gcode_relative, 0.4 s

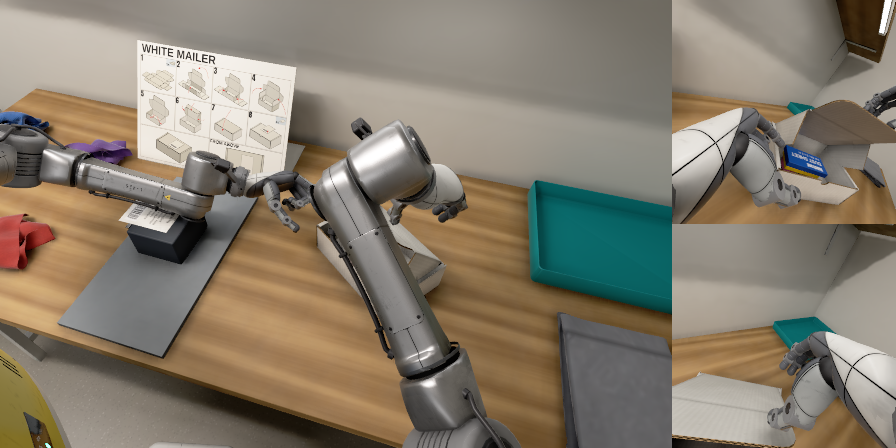R 690 -35 252, 9 24 -97, 94 -35 0, 61, tips 12 12 134, 25 90 135, 6 89 135, -11 90 131. L 625 174 113, 8 -91 -40, -100 -8 -1, 43, tips 12 -10 134, 16 -92 135, 7 -47 80, -11 -43 71. Base. Camera 265 -283 754, 46 47 -76, 74 -67 3

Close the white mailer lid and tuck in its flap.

T1 G91 G1 X-1.5 Y-0.3 Z1.0
T2 G91 G1 X-1.3 Y0.1 Z-4.1 A12.0 B1.0 C-5.9 S42.3
M100 (base) 0.1 -0.3 -0.1
